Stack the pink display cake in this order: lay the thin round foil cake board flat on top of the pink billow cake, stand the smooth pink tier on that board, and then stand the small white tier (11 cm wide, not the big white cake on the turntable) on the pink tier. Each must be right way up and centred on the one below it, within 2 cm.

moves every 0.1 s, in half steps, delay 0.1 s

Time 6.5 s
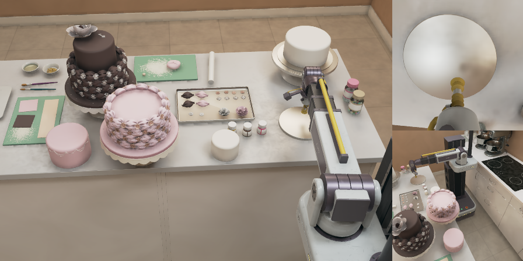C544 R611835621500600500452500588040e610785596

R498540482
R499530492
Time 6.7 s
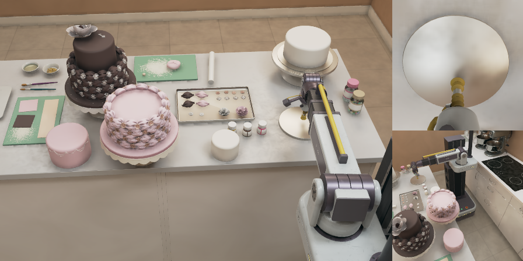C544 R610840619500600500452500588000e610789594

R501520497
R500510500
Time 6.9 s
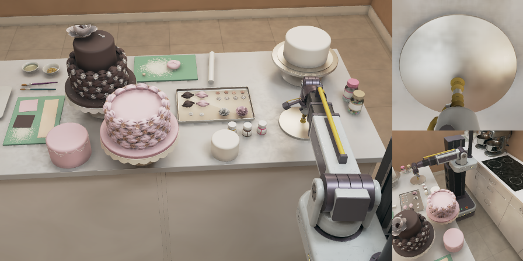C544 R610842619500600500452500588000e610790594

hold
hold
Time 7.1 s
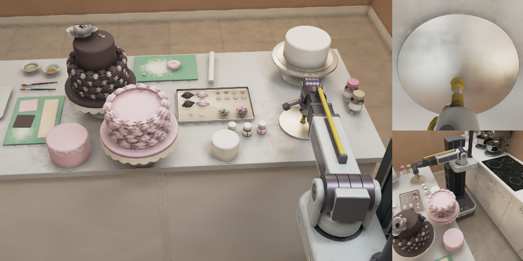C544 R610843619500600500452500588000e610791594

R497484499
R497464499
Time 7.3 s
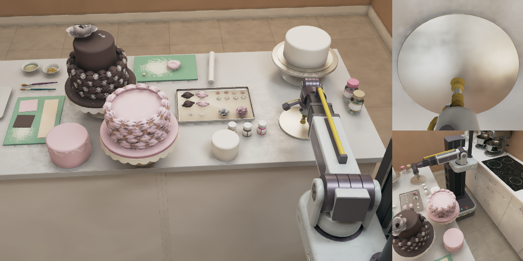C544 R610842619500600500452500588000e610790594

R490440497
R481424494
